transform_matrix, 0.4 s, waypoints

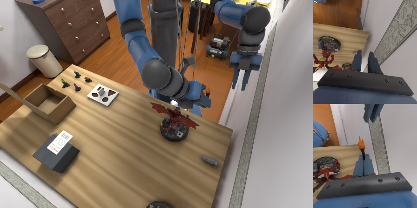R 485 -51 253, 14 71 -69, 56 51 65, 6. L 435 121 224, 41 -11 -91, 65 74 20, 22. Base. Camera 726 -276 687, -55 13 -83, 28 96 -4
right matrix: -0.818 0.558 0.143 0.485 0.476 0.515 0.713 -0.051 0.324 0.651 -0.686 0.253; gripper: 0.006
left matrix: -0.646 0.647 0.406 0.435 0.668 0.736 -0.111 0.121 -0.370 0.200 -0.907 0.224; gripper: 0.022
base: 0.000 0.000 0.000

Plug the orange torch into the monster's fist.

right matrix: -0.612 0.788 -0.065 0.529 0.447 0.413 0.793 -0.014 0.652 0.457 -0.605 0.236; gripper: 0.000
left matrix: -0.636 0.647 0.421 0.438 0.663 0.737 -0.130 0.117 -0.395 0.197 -0.898 0.227; gripper: 0.028
